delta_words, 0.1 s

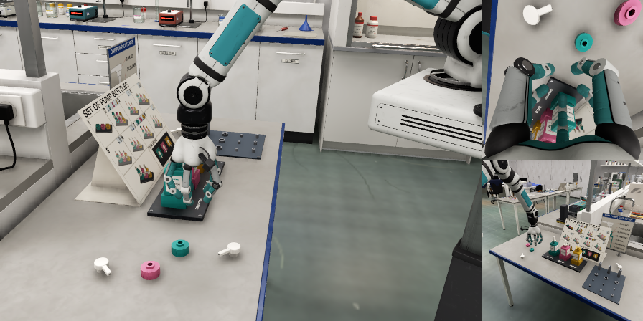R -90 516 928, 0 100 0, -86 0 52, 54, tips 0 -35 146, 34 -11 146, 21 28 146, -21 28 146, -33 -11 146. Base. Camera 633, 2 42 91, 100 -4 0

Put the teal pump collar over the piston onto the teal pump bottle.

R left 18 down 25 near 41 ccw 15 close 1i500500500m500500500r500500500l500500500 B500500500
